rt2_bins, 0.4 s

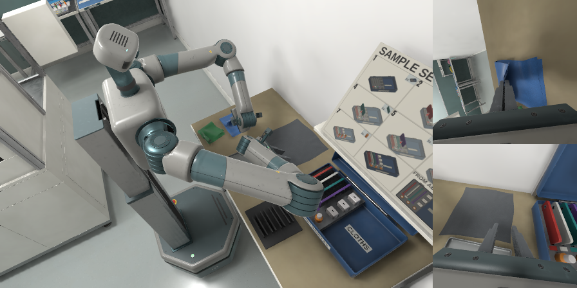R 538 -217 83, 67 1 -74, 1 -100 0, 38. L 458 166 36, 0 77 -64, 0 -64 -77, 2. Base. Camera 135 -803 1078, 12 63 -77, 90 -40 -18

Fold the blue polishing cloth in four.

0 128 128 128 128 128 128 180 128 91 127 128 128 128 255 128 128 128
